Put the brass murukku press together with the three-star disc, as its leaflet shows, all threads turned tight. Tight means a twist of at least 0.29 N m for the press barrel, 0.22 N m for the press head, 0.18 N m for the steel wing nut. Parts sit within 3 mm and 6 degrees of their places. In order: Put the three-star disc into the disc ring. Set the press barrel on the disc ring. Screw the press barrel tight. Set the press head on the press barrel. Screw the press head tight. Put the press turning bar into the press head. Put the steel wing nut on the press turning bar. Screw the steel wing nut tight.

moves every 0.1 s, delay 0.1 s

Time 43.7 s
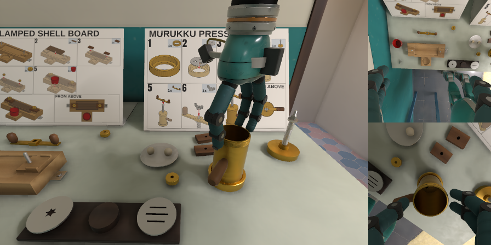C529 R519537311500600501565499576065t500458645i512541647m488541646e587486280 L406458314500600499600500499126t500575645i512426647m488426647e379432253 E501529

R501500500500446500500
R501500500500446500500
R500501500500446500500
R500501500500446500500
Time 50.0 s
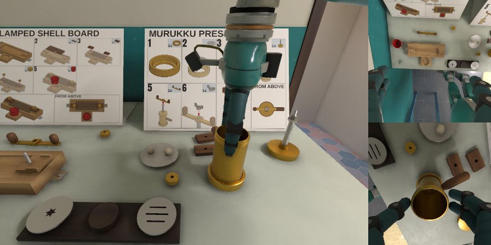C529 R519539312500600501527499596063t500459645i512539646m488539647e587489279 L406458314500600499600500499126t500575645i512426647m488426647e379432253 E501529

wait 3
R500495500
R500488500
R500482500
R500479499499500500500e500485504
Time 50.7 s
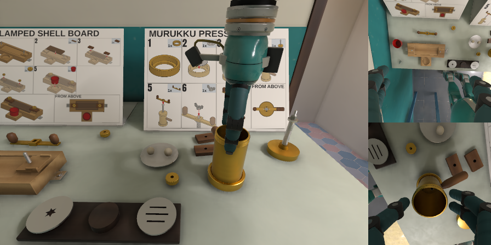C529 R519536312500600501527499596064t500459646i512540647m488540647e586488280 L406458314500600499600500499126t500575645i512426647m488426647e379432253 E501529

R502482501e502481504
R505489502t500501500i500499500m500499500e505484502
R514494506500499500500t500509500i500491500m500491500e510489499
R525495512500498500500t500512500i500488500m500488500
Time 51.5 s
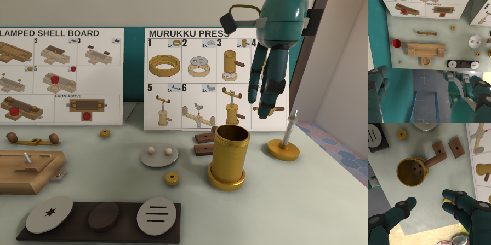C529 R534526319500600500523500597038t500472646i512527647m488527647e596478278 L406458314500600499600500499126t500575645i512426647m488426647e379432253 E501529

R547497522500497500500t500507498i500495499m500495499
R540500519500497499500t500516495i500487497m500487497
R528505514t500504499i500497499m500497499
R513511507500499500500t500495502i500502501m500502501
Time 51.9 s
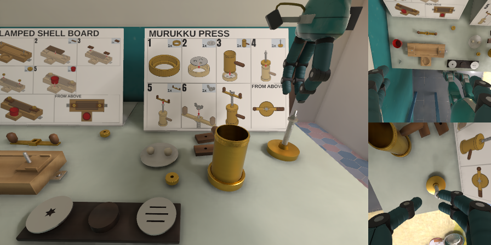C529 R555525329500600500518500598021t500482644i512520646m488520646e605475273 L406458314500600499600500499126t500575645i512426647m488426647e379432254 E501529

R503511502
hold
hold
R500502500m500501500
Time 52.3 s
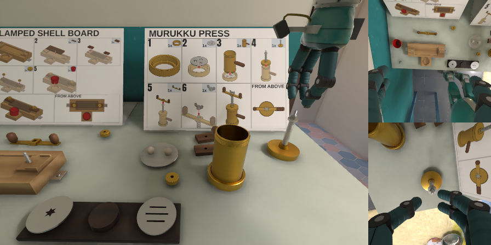C529 R558528330500600500517500599026t500478645i512521646m488521646e605477272 L406458314500600499600500499126t500575645i512426647m488426647e379432254 E501529

R500510501
R500519502
R499523503500501500500
R499523502
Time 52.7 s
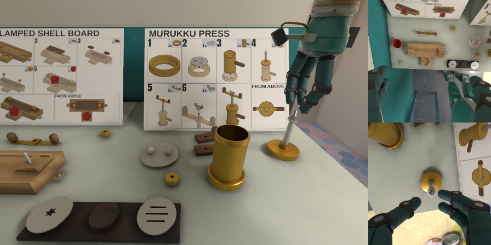C529 R558533331500600500517500599027t500477646i512522646m488522646e605479272 L406458314500600499600500499126t500575645i512426647m488426647e379432254 E501529

R500521501e499506499
R500517500
R500510500
hold
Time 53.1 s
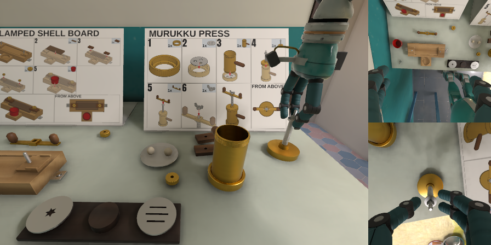C529 R558542331500600500518500598027t500477646i512522646m488522646e604482272 L406458314500600499600500499126t500575645i512426647m488426647e379432253 E501529

hold
Rt500505500i500496500m500496500
Ri500495500m500495500
Rt500505500
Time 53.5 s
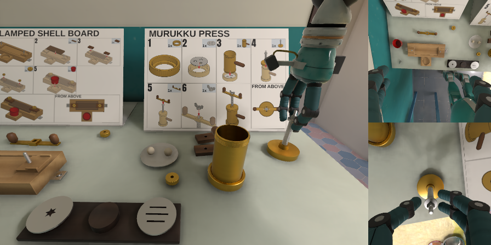C529 R558543331500600500518500598024t500479646i512520647m488520647e604483272 L406458314500600499600500499126t500575645i512426647m488426647e379432253 E501529

Rt500505500i500495500m500495500
Rt500505500i500495500m500495500
Rt500505500i500495500m500495500
Rt500501500i500495500m500495500
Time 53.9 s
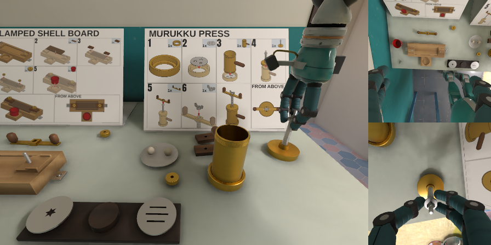C529 R558543331500600500518500598013t500485646i512514647m488515647e604483272 L406458314500600499600500499126t500575645i512426647m488426647e379432254 E501529

Rt500503499i500499500m500499500
Rt500506497i500498498m500497498
Rt500509496i500496498m500496498
Rm500495498
Rt500508497i500495498m500494498
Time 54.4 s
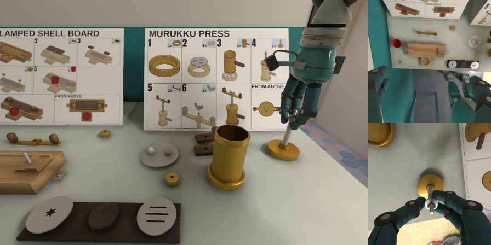C529 R558543331500600500518500598008t500487645i512512646m488513646e604483272 L406458314500600499600500499126t500575645i512426647m488426647e379432254 E501529

hold
Rt500506498
Rm500494498
R500498500
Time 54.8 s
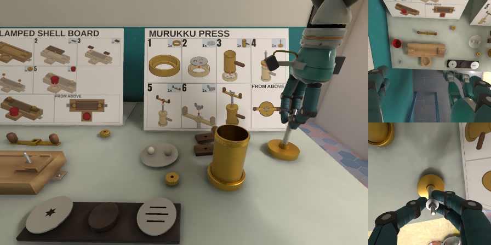C529 R558543331500600500518500598006t500489645i512511646m488512646e604483272 L406458314500600499600500499126t500575645i512426647m488426647e379432253 E501529

R500490500500499500500
R498481499500496500500
R495475498500489500500
R493473496500483500500
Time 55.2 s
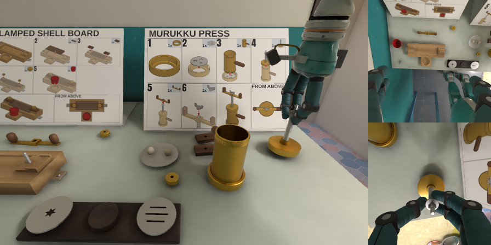C529 R558539331500600500515500599006t500488645i512511645m488512646e604481272 L406458314500600499600500499126t500575645i512426647m488426647e379432253 E501529

R493479496500483500500
R493488497500486500500t500507497
R492489497500483500500
R490486496500478500500
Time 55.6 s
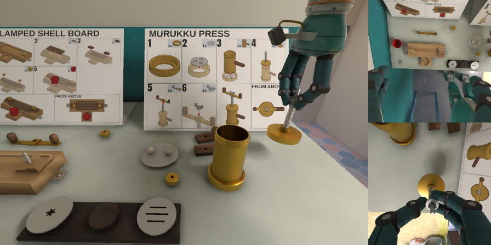C529 R555530330500600500492500600006t500488645i512511645m488512646e604477273 L406458314500600499600500499126t500575645i512426647m488426647e379432253 E501529

R487483494500472500500
R484481493500467500500
R483480493500465500500
R483480493500465500500
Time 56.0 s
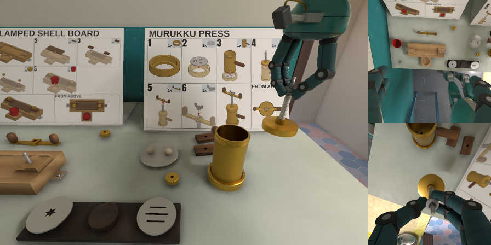C529 R549523328500600500452500588006t500489645i512511645m488512646e602474275 L406458314500600499600500499126t500575645i512426647m488426647e379432253 E501529

R484480493500465499500e492487506
R482480492500464500500e491487506
R482481492500465500500e491490506
R482483492499465500500e490492506
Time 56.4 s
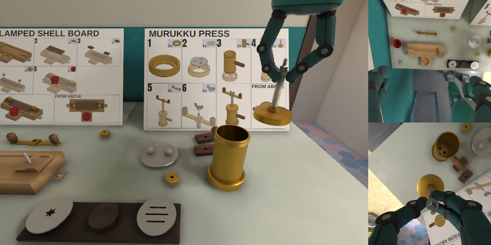C529 R541515324500600500414500550005t500489645i512511645m488512646e599469277 L406458314500600499600500499126t500575645i512426647m488426647e379432253 E501529

R481485492499465500500e490486506
R480486492500465500500e490481505
R478488491500465500500e489487506
R477488490500465500500e487493506
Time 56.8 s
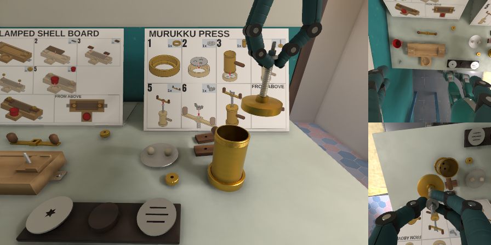C529 R533508321500600500400500499005t500489645i512511645m488512646e594463280 L406458314500600499600500499126t500575645i512426647m488426647e379432253 E501529

R477490490500465500500e486496506
R477490491500465501500e487489505
R478494490500465500500e487486505
R480496491500469500500e487491505
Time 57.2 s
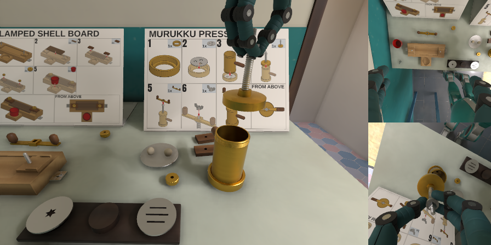C529 R523504317500600500415500447005t500489645i512511645m488512646e588460282 L406458314500600499600500499126t500575645i512426647m488426647e379432253 E501529

R487503494500479500500e492500503
R494511498500491500500e497506501
R498508499500497501500
R500502500
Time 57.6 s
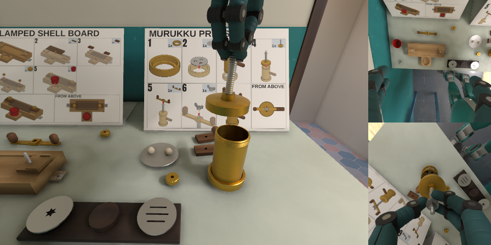C529 R517506314500600500436500423005t500489645i512511645m488512646e585459284 L406458314500600499600500499126t500575645i512426647m488426647e379432253 E501529

hold
hold
R504505499
R507512497
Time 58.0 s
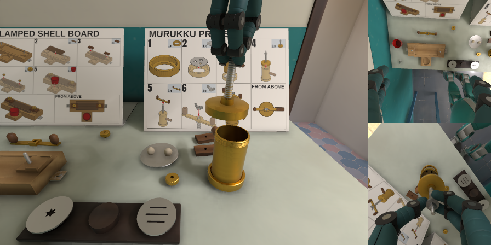C529 R516506314499600500437500422005t500489644i512511645m488512646e585460284 L406458314500600499600500499126t500575645i512426647m488426647e379432253 E501529

R508514497
R507513498
R504511499
R501509499
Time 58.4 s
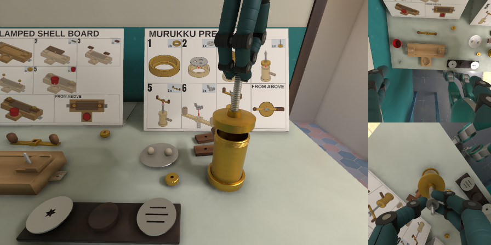C529 R520512313499600500437500422005t500489644i512511645m488512646e588463283 L406458314500600499600500499126t500575645i512426647m488426647e379432253 E501529

R500507500
R499507499
R498505498
R498504498
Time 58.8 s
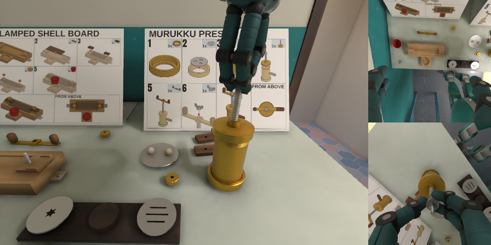C529 R520516313499600500437500422005t500489644i512511645m488512646e589465282 L406458314500600499600500499126t500575645i512426647m488426647e379432253 E501529

hold
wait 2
R499500500t500504498i500498500m500497499
R500500500500500499500t500496500i500505501m500504500
Rt500487501i500513501m500512501
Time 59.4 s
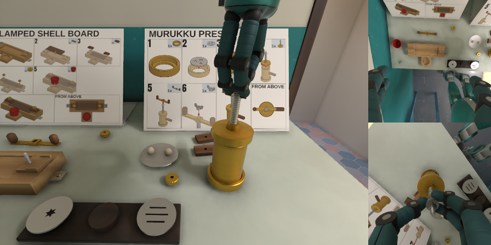C529 R519518312499600500437500422004t500489644i512510645m488511646e589466282 L406458314500600499600500499126t500575645i512426647m488426647e379432253 E501529

Rt500484501i500515501m500515501
hold
hold
R500500500t500498500
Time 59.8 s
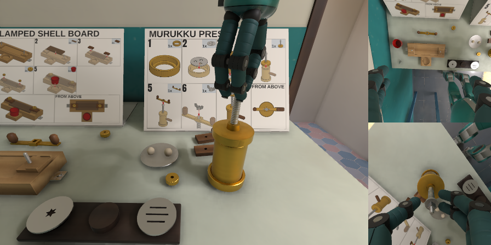C529 R520518312500600500437500422032t500475645i512524646m488524647e588466283 L406458314500600499600500499126t500575645i512426647m488426647e379432253 E501529

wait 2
R500501500
R500504500500489500500
R499509499500468500500
R499511499500457500500
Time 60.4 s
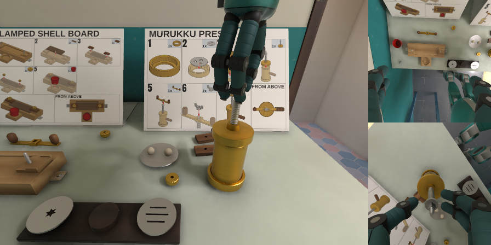C529 R519518312500600500442500418036t500473645i512526647m488526647e588466283 L406458314500600499600500499126t500575645i512426647m488426647e379432253 E501529

R500510499500461500500
R500509499500466500500e501501500
R500509499500467500500
R500508499500468500500
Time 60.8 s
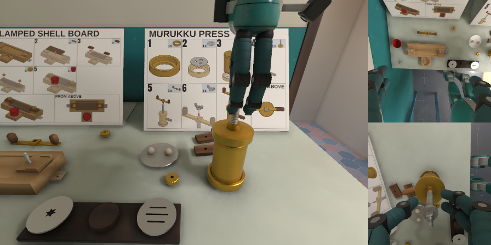C529 R519523312500600500497500400036t500473645i512526647m488526647e588468282 L406458314500600499600500499126t500575645i512426647m488426647e379432253 E501529

R501509499500468500500
R501509499500468500500
R500509499500468500500
R500510500500466501500
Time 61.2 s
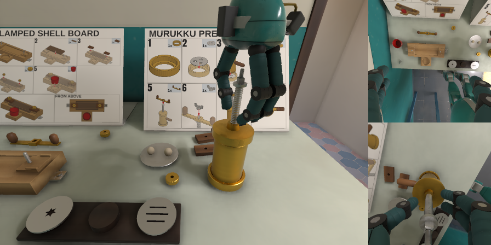C529 R520527311500600500545500411036t500473645i512526647m488526647e589470282 L406458314500600499600500499126t500575645i512426647m488426647e379432254 E501529

R501512500500461500500
R502512500500467500500
R501509500500484500500
R501507499500510500500
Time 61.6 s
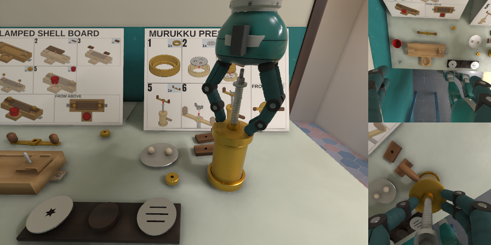C529 R520532311500600500584500445036t500473645i512526647m488526647e589472282 L406458314500600499600500499126t500575645i512426647m488426647e379432254 E501529

R500508499500537500500e501503499
R499508499500554500500e500504500
R499508499500560500500e499506500
R498508499499561500500
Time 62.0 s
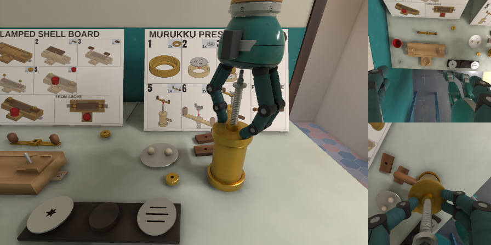C529 R520532311500600500554500416036t500473645i512526646m488526646e589472282 L406458314500600499600500499126t500575645i512426647m488426647e379432254 E501529

R498508499500561500500
R498508500500560500500t500500501
R498508500500560500500t500502500i500499500m500499500
R498508501500561500500t500505499i500497500m500497500
